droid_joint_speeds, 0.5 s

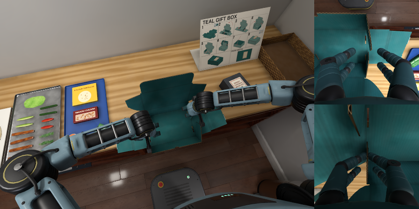R joints 90 35 -119 104 -111 59 168, 471 -130 930, 21 0 -98, 1 100 0, 0, tips 19 -5 130, 19 8 130, -19 22 131, -19 -21 131. L joints 87 44 -105 121 -107 75 169, 397 123 992, 10 -1 -100, 1 100 0, 44, tips 19 30 131, 19 -31 131, -19 -36 131, -19 33 131. Torso joints 818. Base. Camera 215 104 1681, 41 -8 -91, -23 -97 -2

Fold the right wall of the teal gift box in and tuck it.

[0.00, 0.00, 0.00, 0.00, 0.00, 0.00, 0.00, 1.00, 0.000, 0.000, 0.000, 0.000, 0.000, 0.000, 0.000, 0.000, 0.000, 0.000, 0.000, 0.000, 0.00, 0.06, -0.01, 0.06, -0.05, 0.00, 0.02, 0.75, 0.000, -0.015, 0.000, 0.000, 0.013, 0.000, 0.000, 0.013, 0.000, 0.000, -0.013, 0.000, 0.000, 0.000, 0.000, 0.000]
